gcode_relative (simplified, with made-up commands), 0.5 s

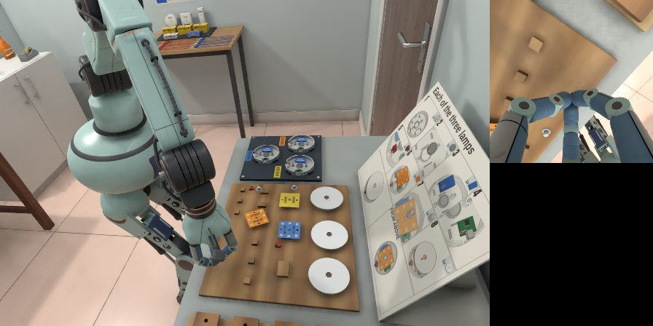R 370 -404 49, -1 0 -100, -100 -6 1, 3, tips 0 -8 145, 9 4 145, -9 5 145. Base. Camera 596 -784 617, -25 75 -61, 97 20 -14

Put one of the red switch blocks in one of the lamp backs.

G91 G1 X1.5 Y71.4 Z24.3 A0.4 B-0.3 C34.1 S0.0
